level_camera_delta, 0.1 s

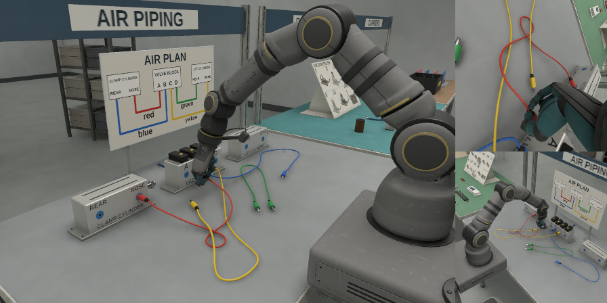R -56 399 849, 7 85 53, -58 46 -67, 0, tips 14 30 90, 17 45 92, 5 38 53. Base. Camera 450, 0 35 94, 100 -1 0

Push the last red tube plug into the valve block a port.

R485513512501493498501t502509495i501491494m500500500 B500500500
